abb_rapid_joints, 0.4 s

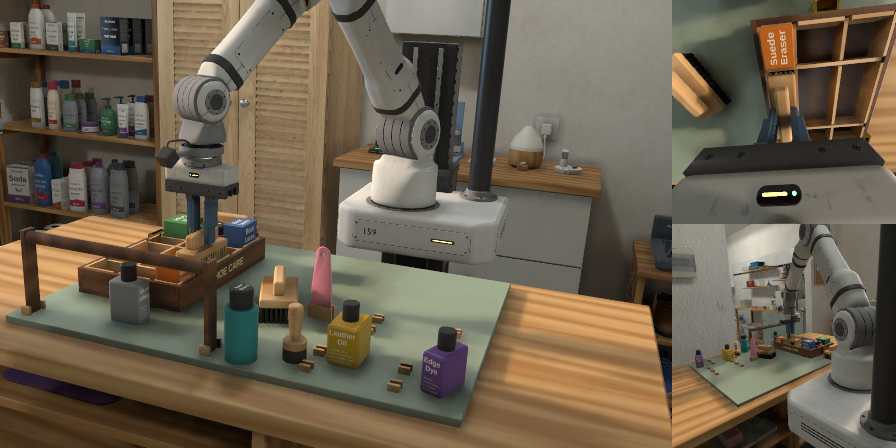R joints 24 33 100 0 47 -22, 560 -224 102, 0 0 -100, -3 -100 0, 17. Torso joints 527. Base. Camera 1525 320 440, -92 -30 -27, -32 95 5
MoveAbsJ [24.2,33.3,99.6,-0.1,47.0,-22.2], vmax, fine, tool0;
g_MoveTo 17.4;
Set_torso [526.6];
Set_base [0.0,0.0,0.0];

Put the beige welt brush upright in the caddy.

MoveAbsJ [24.1,34.2,100.0,-0.1,45.7,-22.1], vmax, fine, tool0;
g_MoveTo 13.1;
